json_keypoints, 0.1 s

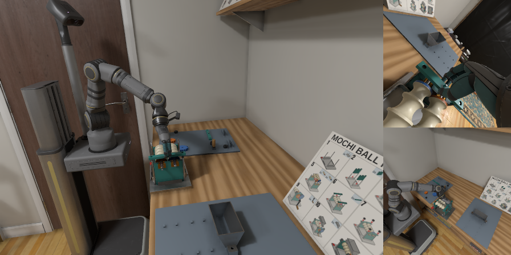R 394 -320 970, -1 -2 -100, 5 -100 2, 13, tips 13 26 104, 20 52 105, 5 52 105. Base. Camera 405 -1125 1391, 11 92 -37, 99 -13 -5
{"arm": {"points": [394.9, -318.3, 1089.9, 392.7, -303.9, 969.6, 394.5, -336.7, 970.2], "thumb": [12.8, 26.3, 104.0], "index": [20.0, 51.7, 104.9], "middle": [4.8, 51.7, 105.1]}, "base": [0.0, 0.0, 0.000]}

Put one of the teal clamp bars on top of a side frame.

{"arm": {"points": [394.1, -316.6, 1085.7, 392.7, -310.4, 965.4, 393.8, -330.3, 966.1], "thumb": [14.1, 43.2, 97.9], "index": [18.7, 43.1, 102.1], "middle": [4.5, 43.1, 101.5]}, "base": [0.0, 0.1, 0.000]}
